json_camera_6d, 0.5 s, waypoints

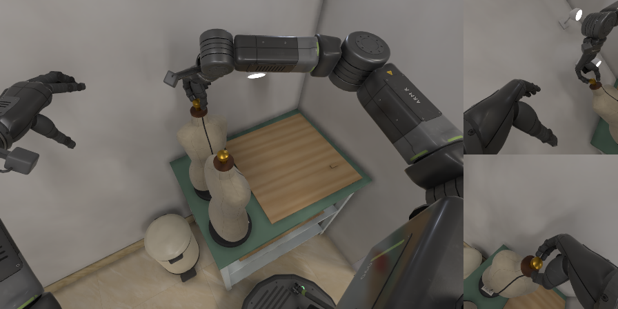R -96 -153 690, 3 57 82, -58 -66 48, 32, tips 15 23 124, 24 69 126, 6 69 125, -10 41 62, -22 40 55. L -315 -79 480, 12 4 99, -11 99 -3, 96, tips 15 12 123, 21 -106 124, 4 -106 125, -13 -107 122, -28 -104 102. Base. Camera 1640, -3 -60 -80
{"right": {"position": [-0.096, -0.153, 0.690], "rotation": [-0.815, 0.492, -0.306, -0.578, -0.660, 0.480], "gripper": 0.032, "thumb": [0.015, 0.023, 0.124], "index": [0.024, 0.069, 0.126], "middle": [0.006, 0.069, 0.125], "ring": [-0.010, 0.041, 0.062], "little": [-0.022, 0.040, 0.055]}, "left": {"position": [-0.315, -0.079, 0.480], "rotation": [0.987, 0.107, -0.121, -0.111, 0.993, -0.026], "gripper": 0.096, "thumb": [0.015, 0.012, 0.123], "index": [0.021, -0.106, 0.124], "middle": [0.004, -0.106, 0.125], "ring": [-0.013, -0.107, 0.122], "little": [-0.028, -0.104, 0.102]}, "base": [0.000, 0.000, 0.000]}

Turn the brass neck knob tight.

{"right": {"position": [-0.098, -0.154, 0.691], "rotation": [0.012, 0.808, -0.589, -1.000, 0.009, -0.008], "gripper": 0.032, "thumb": [0.015, 0.023, 0.124], "index": [0.024, 0.070, 0.126], "middle": [0.006, 0.069, 0.125], "ring": [-0.010, 0.041, 0.065], "little": [-0.021, 0.040, 0.059]}, "left": {"position": [-0.315, -0.080, 0.480], "rotation": [0.987, 0.108, -0.121, -0.111, 0.993, -0.026], "gripper": 0.096, "thumb": [0.015, 0.012, 0.123], "index": [0.021, -0.106, 0.124], "middle": [0.004, -0.106, 0.125], "ring": [-0.013, -0.107, 0.122], "little": [-0.028, -0.104, 0.102]}, "base": [0.000, 0.000, 0.000]}
